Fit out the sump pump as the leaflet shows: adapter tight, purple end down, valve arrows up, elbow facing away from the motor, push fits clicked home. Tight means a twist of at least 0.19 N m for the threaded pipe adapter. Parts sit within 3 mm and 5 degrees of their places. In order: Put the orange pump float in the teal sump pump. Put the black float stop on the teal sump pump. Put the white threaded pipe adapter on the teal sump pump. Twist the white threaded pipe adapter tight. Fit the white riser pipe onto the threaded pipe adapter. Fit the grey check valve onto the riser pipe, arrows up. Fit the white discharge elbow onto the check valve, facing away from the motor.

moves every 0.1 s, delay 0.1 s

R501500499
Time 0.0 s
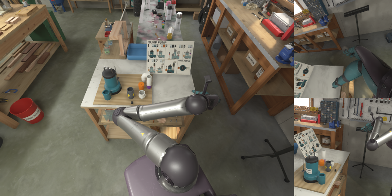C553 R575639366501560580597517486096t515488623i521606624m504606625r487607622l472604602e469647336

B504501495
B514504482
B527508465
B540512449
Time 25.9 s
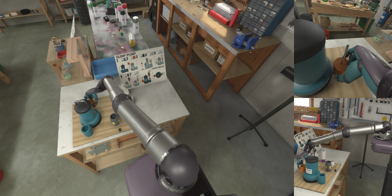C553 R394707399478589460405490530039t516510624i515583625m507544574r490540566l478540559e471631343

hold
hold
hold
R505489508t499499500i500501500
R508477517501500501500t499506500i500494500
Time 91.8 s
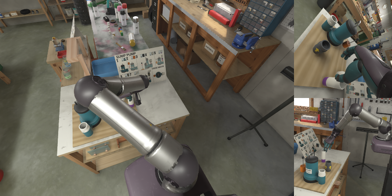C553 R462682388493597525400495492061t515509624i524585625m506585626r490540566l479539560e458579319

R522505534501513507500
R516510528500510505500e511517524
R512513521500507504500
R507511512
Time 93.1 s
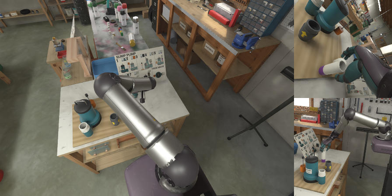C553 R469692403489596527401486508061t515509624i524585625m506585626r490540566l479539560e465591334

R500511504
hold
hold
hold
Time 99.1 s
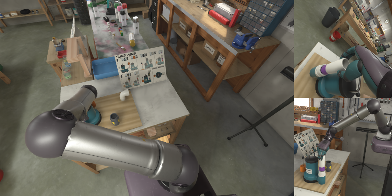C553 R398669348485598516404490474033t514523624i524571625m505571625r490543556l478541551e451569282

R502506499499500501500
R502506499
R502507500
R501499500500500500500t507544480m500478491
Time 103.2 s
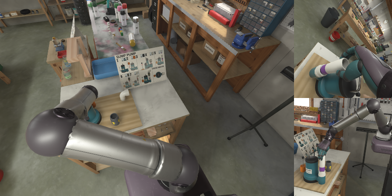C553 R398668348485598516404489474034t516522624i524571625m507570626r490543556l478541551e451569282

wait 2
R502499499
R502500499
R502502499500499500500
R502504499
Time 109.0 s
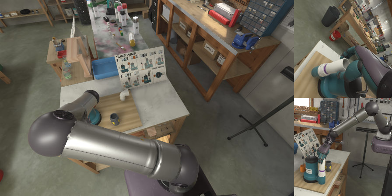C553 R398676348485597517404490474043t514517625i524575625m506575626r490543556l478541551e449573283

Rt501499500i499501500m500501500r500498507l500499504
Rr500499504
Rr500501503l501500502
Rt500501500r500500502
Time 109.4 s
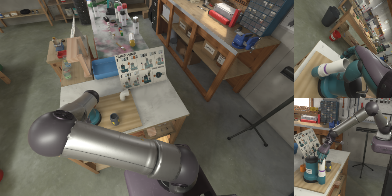C553 R398676348485597517404490474049t515515625i524578625m506578626r490541563l478540556e449573283

Rr500500502l500500502
Rl500500502
Rr500499501
Rr500499501
R503492499t500499500i500501500m500502500r500499501l500500501
R504480497500501500500
R506465496499503501500t500490500i500511500m500511500
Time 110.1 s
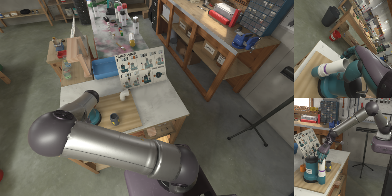C553 R398676348485597517404490474048t515515625i524578625m506578626r490540565l478540559e449573283

R508455496499507502500i500510500l501499501
R517456501498512503500e520470484
R528466507497517503500
R541480514496520504500
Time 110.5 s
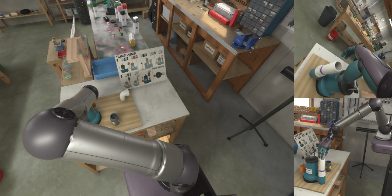C553 R401663347484597517403487481068t515506625i524588625m506589626r490540566l479539560e454563279

R549492519495521504500
R553504521495521505500e507493510
R552514521496521505500e500501513
R549523519496521504500e493510515
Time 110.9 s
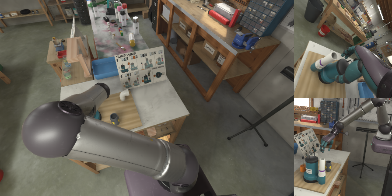C553 R415659353483597516402482504069t515505625i524588625m506589626r490540566l479539560e459557280

R546531518496521504500e488516519
R543537517496521504500e484523522
R540540515496520504500e482528524
R536541514496519504500e482531524
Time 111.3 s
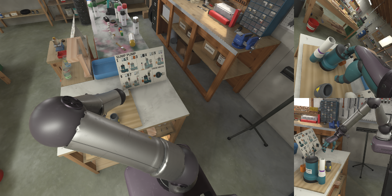C553 R430668359482597515407478529069t515505625i524588625m506589626r490540566l479539560e456562286

R532539512496517503500e484532524
R527537511497515503500e486532523
R523534509497513503500e488530520
R517530508498510502500
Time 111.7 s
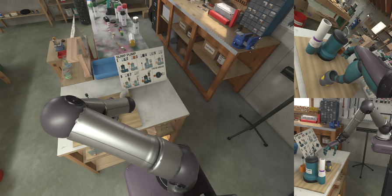C553 R441682364481597514416477548069t515505625i524588625m506589626r490540566l479539560e451572294

R511527506499507501500
R506520504
R503512502500502501500
hold
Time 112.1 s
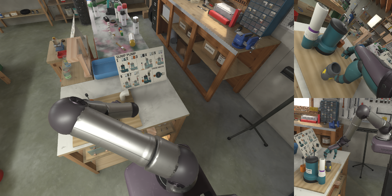C553 R444690366481597514421476556069t515505625i524588625m506589626r490540566l479539560e448581299

hold
R501499499500500500500
hold
R501500500
R500508501
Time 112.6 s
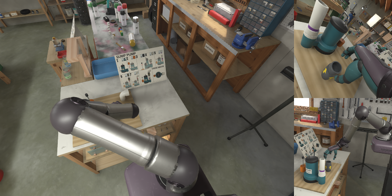C553 R445692366480597514422476557069t515505625i524588625m506589626r490540566l479539560e448582300

R498516502
R497522502
R497523502e493522505
R497521501e494521504
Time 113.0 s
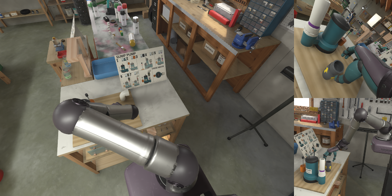C553 R444698367480597514422476557069t515505625i524588625m506589626r490540566l479539560e447585301

R498517501e495517503
R499510501500500500500e497511501
Re498505500
hold
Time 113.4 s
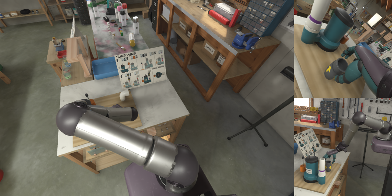C553 R443703368480597514422476557069t515505625i524588625m506589626r490540566l479539560e445591303

hold
R501500499
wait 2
Rt500505500i500494500m500494500
Rt500511500i500488500m500488500
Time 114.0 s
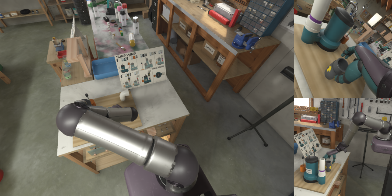C553 R443703368481597514421476557069t515505625i524588625m506589626r490540566l479539560e445592303

Rt500511500i500488500m500488500
Rt500510500i500495500m500493500
Rt500499500m500499500
Rt501515498i499492499m500492498r500500499l500501498
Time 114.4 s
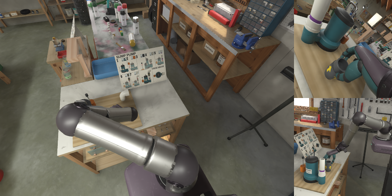C553 R443703368481597514421476557050t515514625i524578626m506578626r490540566l479539560e445592303

Rt503532492i498483497m500484495r500500497l500500497
Rt504544485i498478494m500479492
Rt504542486i498479495r500500497l501500497
Rt504544484i498475494m499476492r500500497
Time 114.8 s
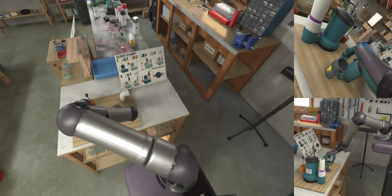C553 R443703368481597514421476557045t515516624i524576625m506576625r490540563l479539557e445592303

Rt504542486i498477495m499477493r500500497l501501498
Rt503537488i498480495m500480494r500500497l500500498
Rt502531492i498484497m500484496l500500498
Rt501524495i499488498m500488497r500501497l500500498
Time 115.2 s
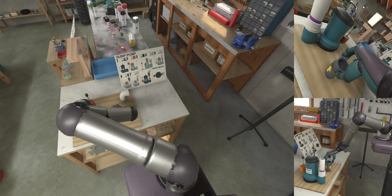C553 R443703368481597514421476557045t515516625i524575625m506576625r490540560l479540554e445592303

Rt501518497i499490499m500490498l500501498
R500493499t502529493i498485497m500485496
R497481498500499500500t504543485i497477494m499478492r499502499l500501499
R493465496t505545483i497477493m499477491l500501499
R488452494500498500500t505547482i498475493m499475491e511456478
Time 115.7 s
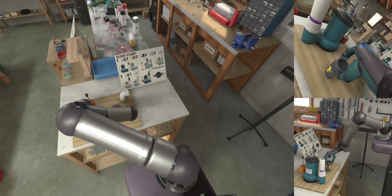C553 R442702367481597514421477557045t515515625i524575625m506576625r490541557l479541552e445590302

R484445492500497500500i498475493r500501499
R480442490500496499500
R478441490500496499500
R478441489500496499500e529448471
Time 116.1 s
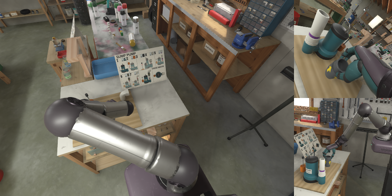C553 R437685365481597513420477555044t515515625i525574625m505575625r490543556l478541551e450574294

R478441489500496500500e532451472
R478441489500496500500e535453474
R476441488500496500500e538456477
R474443487500496499500e539460479
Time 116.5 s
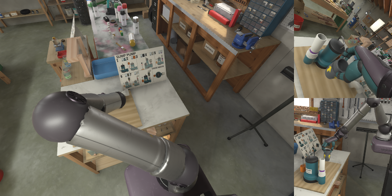C553 R430668362481597512417477551044t515515625i525574625m505575625r490543556l478541551e460557285

R469449485499496499500e535468482
R463458483499496499500
R460469481500496500500
R458481480500497500500
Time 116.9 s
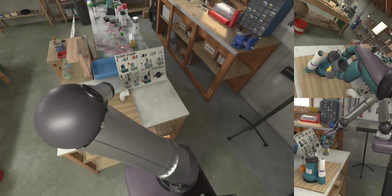C553 R419649357482598510414479547044t515515625i525574625m505575625r490543556l478541551e472546279

R461491481500497500500
R464498482
R470503486500498500500e488510493
R476507488
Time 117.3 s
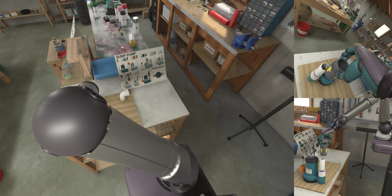C553 R407645352482598510413479544044t515515625i525574625m505575625r490543556l478541551e473545277

R485508492
R493505495500499501500
hold
hold
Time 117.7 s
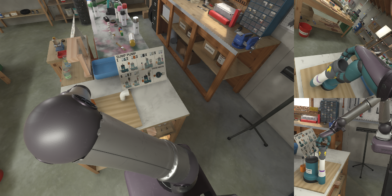C553 R398647348482598509412480543044t515515625i525574625m505575625r490543556l478541551e469548275

hold
R501500499499500499500
R500501500498500498500
R500501500498500498500
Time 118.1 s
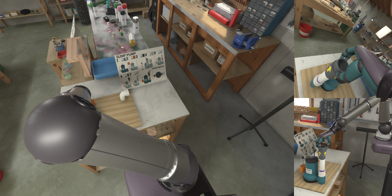C553 R398647348481598509412479543044t515515625i525574625m505575625r490543556l478541551e469548275

hold
hold
hold
hold
